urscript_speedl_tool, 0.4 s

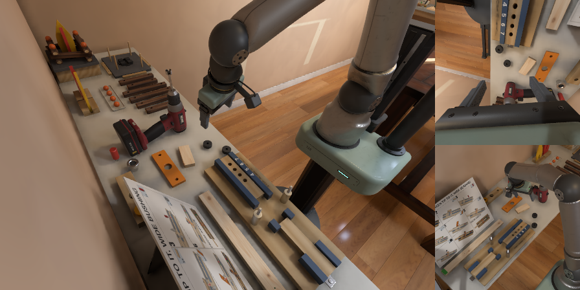R 28 363 477, -3 94 33, -64 23 -73, 88. Base. Camera 588, 6 71 70, 100 -8 0

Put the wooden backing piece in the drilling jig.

speedl(in_tool([-0.011, 0.020, 0.042, 0.13, -0.07, -0.68]), a=5)
rq_move(70)
set_base([0.000, 0.000, 0.000])
